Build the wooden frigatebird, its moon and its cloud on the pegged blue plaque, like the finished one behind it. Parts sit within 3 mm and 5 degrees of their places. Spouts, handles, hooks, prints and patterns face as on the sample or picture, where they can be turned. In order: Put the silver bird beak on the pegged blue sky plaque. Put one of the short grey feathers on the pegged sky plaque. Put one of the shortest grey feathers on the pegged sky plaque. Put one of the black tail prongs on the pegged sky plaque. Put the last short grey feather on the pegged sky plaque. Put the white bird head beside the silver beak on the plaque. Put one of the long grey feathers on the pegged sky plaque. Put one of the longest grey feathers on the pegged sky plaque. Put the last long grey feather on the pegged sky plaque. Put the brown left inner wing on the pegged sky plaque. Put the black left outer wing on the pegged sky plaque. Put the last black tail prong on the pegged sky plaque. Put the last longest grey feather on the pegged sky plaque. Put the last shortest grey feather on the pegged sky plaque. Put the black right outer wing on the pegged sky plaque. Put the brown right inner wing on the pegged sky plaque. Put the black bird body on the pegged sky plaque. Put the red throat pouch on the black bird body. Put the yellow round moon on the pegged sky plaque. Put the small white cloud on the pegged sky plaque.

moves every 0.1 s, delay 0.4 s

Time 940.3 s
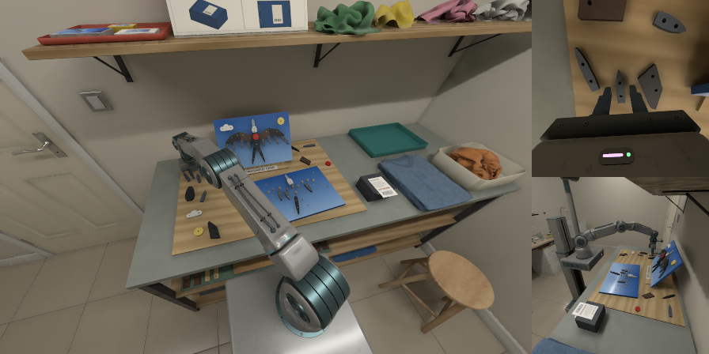C547 R413671411496600508591500541032e471589343 E486547

R500501500
hold
R500500500501500500468
hold
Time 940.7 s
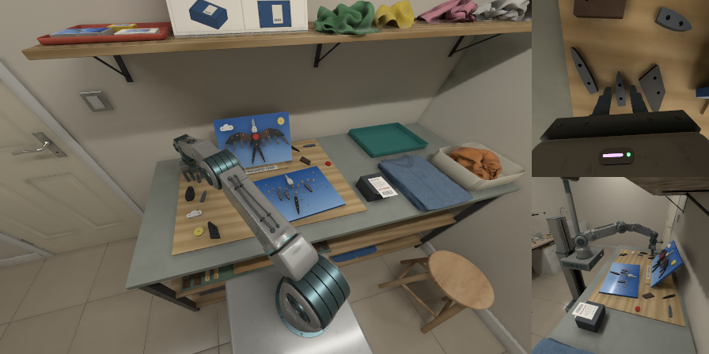C547 R413674411497600507591500541032e470591343 E486547

hold
hold
hold
hold
